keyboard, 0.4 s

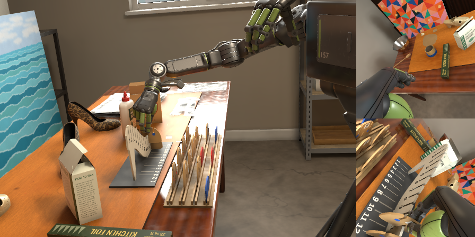R -159 509 1467, -20 98 1, -27 -5 -96, 0, tips 15 37 125, 24 50 126, 6 53 124, -10 43 56, -22 42 51. L 193 141 902, 0 100 0, 92 0 38, 96, tips 15 12 123, 21 -106 124, 4 -106 125, -13 -107 122, -28 -104 102. Base. Camera 625, -3 31 95, 100 8 0

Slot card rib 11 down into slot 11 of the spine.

R> d1 f9
